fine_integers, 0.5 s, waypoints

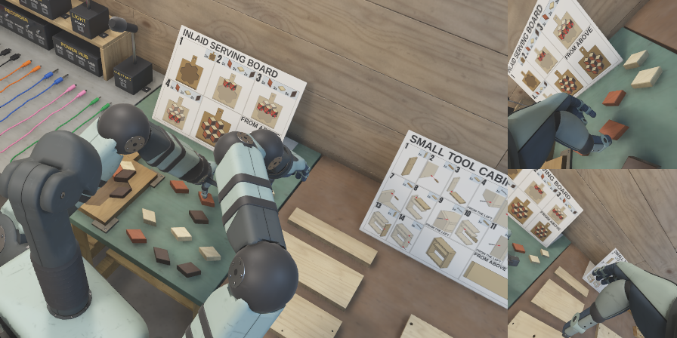R 504 -63 335, 0 0 -100, 100 0 0, 81, tips 13 -10 103, 18 89 104, 3 90 105, -11 90 102. L 559 189 62, 1 -1 -100, -85 -52 0, 24, tips 13 -14 105, 13 -64 105, 5 -37 62, -9 -34 56. Base. Camera -114 -440 1145, 55 40 -73, 67 -73 10
50361,-6253,33490,-22212,-22215,28,8060,1253,-1034,10330,1775,8897,10428,330,8961,10529,-1055,8988,10218,55877,18908,6158,27386,-15344,163,2412,1286,-1384,10461,1251,-6414,10498,537,-3700,6229,-871,-3381,5563,0,0,0

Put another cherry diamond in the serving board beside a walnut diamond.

50418,-6285,33452,-22214,-22215,23,8060,1251,-1032,10330,1776,8896,10428,329,8961,10529,-1056,8988,10219,56147,18863,2155,27477,-15148,134,2405,1282,-1361,10462,1246,-6414,10495,538,-3704,6184,-871,-3381,5573,1,0,0
